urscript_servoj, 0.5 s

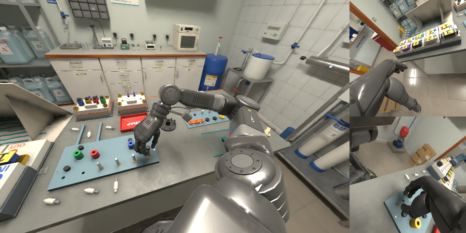R joints 59 74 -46 127 114 -71 -42, 323 -209 78, 0 5 -100, 0 100 5, 22, tips 15 28 124, 24 65 125, 6 66 125, -10 40 66, -21 39 60. L joints 74 112 -23 101 110 -96 2, 260 523 330, 0 0 -100, -100 0 0, 96, tips 15 12 123, 21 -106 124, 4 -106 125, -13 -107 122, -28 -104 102. Torso joints 230. Base. Head -48 38. Camera 98 -64 475, 47 -59 -66, -74 -67 7
servoj([1.0254, 1.2966, -0.8064, 2.2224, 1.9823, -1.2458, -0.7410]) # right
rq_move(196) # right
set_thumb([0.015, 0.028, 0.124]) # right
set_index([0.024, 0.065, 0.125]) # right
set_middle([0.006, 0.066, 0.125]) # right
set_ring([-0.010, 0.040, 0.066]) # right
set_little([-0.021, 0.039, 0.060]) # right
servoj([1.2884, 1.9577, -0.4074, 1.7700, 1.9284, -1.6682, 0.0387]) # left
rq_move(0) # left
set_thumb([0.015, 0.012, 0.123]) # left
set_index([0.021, -0.106, 0.124]) # left
set_middle([0.004, -0.106, 0.125]) # left
set_ring([-0.013, -0.107, 0.122]) # left
set_little([-0.028, -0.104, 0.102]) # left
set_torso([0.230])
set_base([0.000, 0.000, 0.0000])
set_head([-0.8407, 0.6554])

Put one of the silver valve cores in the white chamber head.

servoj([1.0196, 1.2905, -0.8109, 2.2175, 1.9730, -1.2418, -0.7443]) # right
rq_move(197) # right
set_base([0.000, 0.000, -0.0001])
